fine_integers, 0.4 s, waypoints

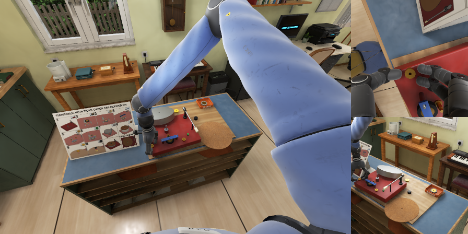R 626 76 919, 0 0 -100, 98 -20 1, 33, tips 0 -29 159, 15 27 160, -15 27 160. Base. Head -7 46. Camera 138 -12 1676, 69 -8 -72, -12 -99 0
62566,7626,91927,24262,19867,23,3270,0,-2852,15864,1517,2671,16030,-1517,2664,16022,0,0,0,-1178,7994

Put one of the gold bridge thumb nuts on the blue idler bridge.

62632,7636,91742,24260,19865,30,2510,0,-2252,15864,1517,2163,16024,-1517,2161,16021,0,-11,-9,-1175,7992
